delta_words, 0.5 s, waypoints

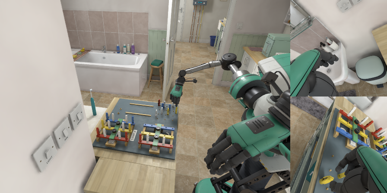R 239 733 1063, 0 100 0, -42 0 -91, 11, tips 15 28 125, 16 65 125, 7 43 74, -10 40 66, -21 39 60. L 211 349 277, 0 100 0, 100 0 9, 96, tips 15 12 123, 21 -106 124, 4 -106 125, -13 -107 122, -28 -104 102. Base. Camera 831, 0 53 85, 100 -1 0

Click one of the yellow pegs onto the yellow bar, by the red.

R left 1 down 31 near 1 tipaway 0 close 8t500507499i500496500m500500499r500500500l500500500 L right 0 B500500500
